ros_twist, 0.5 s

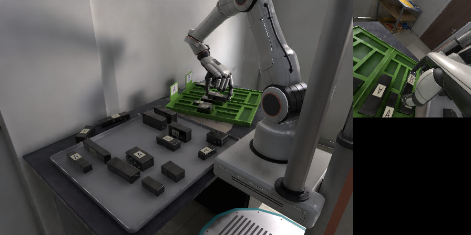R 471 -228 101, 0 3 -100, -98 -22 0, 63, tips 21 10 177, 22 125 178, 9 64 89, -15 61 79, -31 60 72. Camera -192 732 573, 62 -63 -46, -71 -70 0

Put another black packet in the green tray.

twist: {linear: {x: 0.044, y: -0.285, z: -0.019}, angular: {x: 0.00, y: 0.00, z: 0.11}}
gripper: {position: 0.048}
thumb: {thumb_x: 0.000, thumb_y: 0.000, thumb_z: 0.000}
index: {index_x: 0.000, index_y: 0.000, index_z: 0.000}
middle: {middle_x: 0.000, middle_y: 0.000, middle_z: 0.000}
ring: {ring_x: 0.000, ring_y: 0.000, ring_z: 0.000}
little: {little_x: 0.000, little_y: 0.000, little_z: 0.000}
